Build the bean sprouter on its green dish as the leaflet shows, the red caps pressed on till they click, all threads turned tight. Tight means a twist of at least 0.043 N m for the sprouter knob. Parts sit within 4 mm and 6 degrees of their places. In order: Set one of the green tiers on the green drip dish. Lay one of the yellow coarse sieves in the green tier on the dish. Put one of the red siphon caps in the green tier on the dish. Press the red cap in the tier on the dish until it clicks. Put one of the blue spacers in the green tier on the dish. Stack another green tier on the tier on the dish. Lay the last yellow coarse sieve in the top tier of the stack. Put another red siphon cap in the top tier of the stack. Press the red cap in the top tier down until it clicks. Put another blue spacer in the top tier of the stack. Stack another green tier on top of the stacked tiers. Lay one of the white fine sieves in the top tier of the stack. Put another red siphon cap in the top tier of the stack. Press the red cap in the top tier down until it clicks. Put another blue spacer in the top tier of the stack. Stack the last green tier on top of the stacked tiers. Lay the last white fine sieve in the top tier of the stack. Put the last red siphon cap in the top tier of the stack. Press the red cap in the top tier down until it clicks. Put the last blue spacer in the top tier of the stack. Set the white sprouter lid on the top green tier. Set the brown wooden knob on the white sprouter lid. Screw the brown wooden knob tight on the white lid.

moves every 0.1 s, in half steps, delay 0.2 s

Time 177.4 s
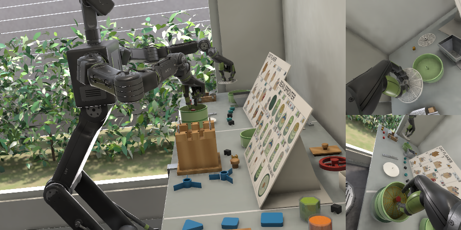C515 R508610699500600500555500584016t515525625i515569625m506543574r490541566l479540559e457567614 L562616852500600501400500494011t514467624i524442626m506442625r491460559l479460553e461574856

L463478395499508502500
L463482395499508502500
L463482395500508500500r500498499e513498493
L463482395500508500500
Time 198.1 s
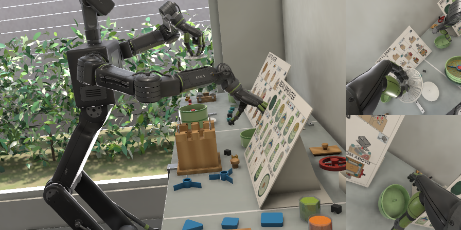C515 R563624658500600500597500477096t515466609i518625611m504620613r486613613l471598604e471572626 L519564749500600500403500523011t515468624i524442625m506442625r490457556l478459551e490545825

R497508500t500504504i501496504m500497504r500498503l504497503
R497530500i500495504m500495504r500496504
R499546502t500505504i500495504m500494504e502514507
R499550502t500502501i500499501m500499500l500499501
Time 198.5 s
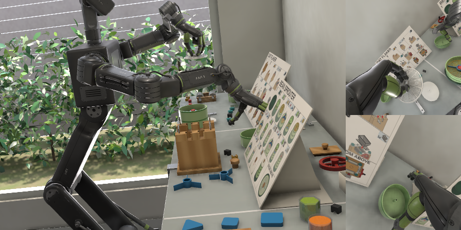C515 R562626658500600500597500477096t515466609i521627610m504627612r487627608l470622587e471573626 L519564749500600500403500523011t515468624i524442625m506442625r490457556l478459551e490545825

R499538502t500504502i500498501m500499500
R497528500t500501501i499500500m500501500
R497514500t500502501i500498501m500499501
R497504500t500499499i500499501
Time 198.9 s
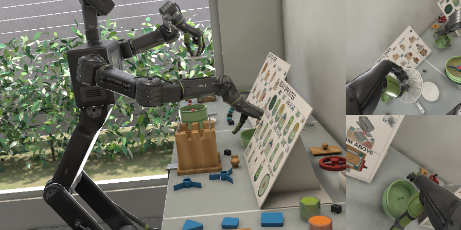C515 R563636658500600500597500477096t515470612i521624612m504624613r487624610l471619590e471576627 L519564749500600500403500523011t515468624i524442625m506442625r490457556l478459551e490545825

Rt500501500
Rt500505503i500498501m500499500
Rt500509506i500496502m500498501
R498498503t500501501i500497503m500496503r500495504l501497503 L497490510t501490498i498506498m500504498
Rt500499500 L497474523e487484520
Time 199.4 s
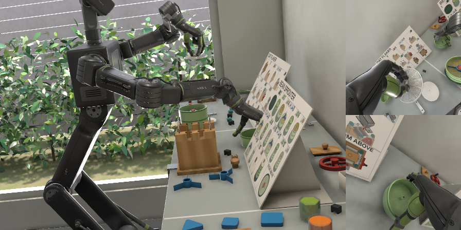C515 R562637658500600500597500477096t515472613i521622613m504623614r487624610l471620590e471577628 L519564749500600500403500523011t515468624i524442625m506442625r490457556l478459551e490545825

R496496505t500498499i500498502m500497503r500495504l501497503 L495464532e478470528
Rt500501500i500495503m500496503r500494504l500496504 L495464532t502490497e478470526
Rt500502501i500495503m500496503r500494504l500496504 L496474522
Rt500503502i500496503m500496503r500494503l500495504 L497486510t502489497i499507498m500505498
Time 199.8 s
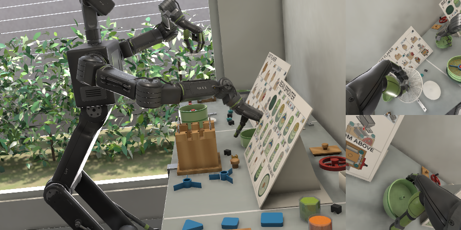C515 R562638658500600500597500477096t515475615i521619616m504619617r487620614l472617593e471577628 L518559753500600500403500523011t514468625i523442625m506442625r490457556l478459551e488542829

Rt500503502i500496503m500496503r500495503l500495504
Rt500503502i500496503m500495503r500495503l500496503
Rt500503502i501500500m500495503r500496503l500496503
Rt500503502i500501499m500495503r500495502l500493505
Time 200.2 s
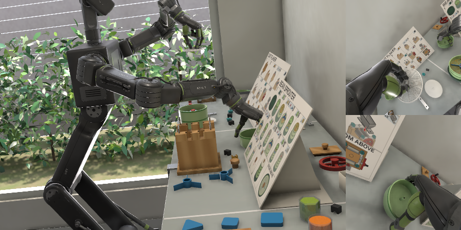C515 R562637659500600500597500477096t515477617i521614619m504615620r488613618l472611597e471577628 L518556756500600500403500523011t514468624i524442625m506442625r490457556l478459551e486539831

Rt500498499m500495502r500494501
R497498500t500501500i500498501m500499500r500497500l500497502
Rt500508503i500495502m500499500r500500501
Rt500515505i500493503m500499500r500502500
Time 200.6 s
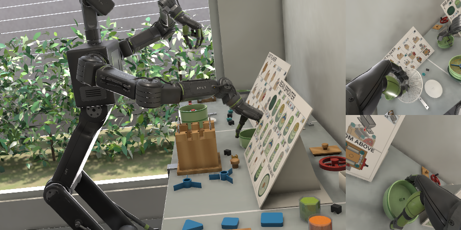C515 R562637659500600500597500477096t515480619i521614620m504609624r488606621l472603603e471577628 L518556756500600500403500523010t514468625i524443626m506442625r490457556l478459551e486539831

Rt500514504i500493502m500495500r500497501
Rt500510503m500493501r500495501
R499490502t499508502r500495501
R499472502t498508502
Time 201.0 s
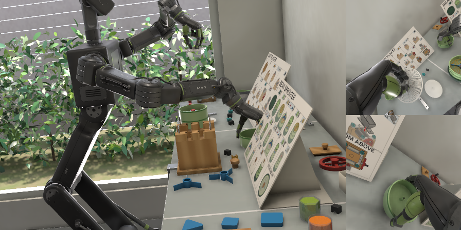C515 R562637658500600500597500477096t516486621i521612621m504611624r487608621l472603603e471577628 L518556756500600500403500523010t514468625i524443626m506442625r490457556l478459551e486539831

R494452505t497508502r501496501
R481434511501502498500 L496498502
R464426523500504500500
R449426536500506500500t496508502i499493503m501492502
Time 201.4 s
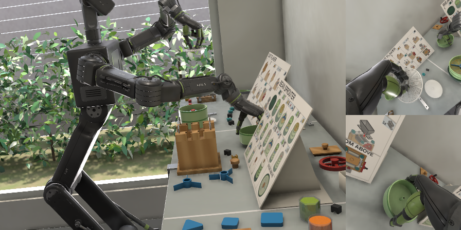C515 R562632659500600500597500477096t516485621i521611621m504610623r487607621l472603603e471575627 L518556755500600500403500523010t514468625i524443626m506442625r490457556l478459551e486539831

R440426545500506500500e493470487
R436426546499506502500e496464489
R436426546499506502500
R435426548499506502500
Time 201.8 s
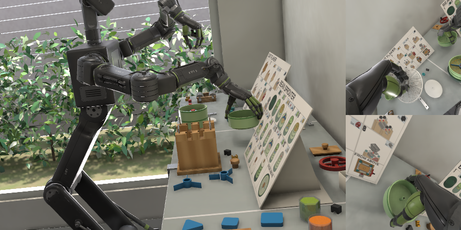C515 R552616666501600500596499473096t515484621i521611621m504610624r487607621l472603603e468569623 L518556756500600500403500523010t514468625i524443626m506442625r490457556l478459551e486539831

R431432550499506502500
R427446555500506503500t498508501
R421464560500506500500
R415484563500508500500
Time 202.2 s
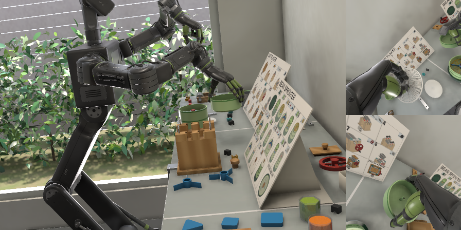C515 R538601676501600500595499468096t515484621i521611621m504610624r487607621l472603603e469563622 L518556756500600500403500523010t514468625i524443626m506442625r490457556l478459551e486540831

R415494563499508502500e528490529
R416496562500506503500e528468532 Le500496500
R428496553500504503500e525454532
R444500540499504502500e520456526
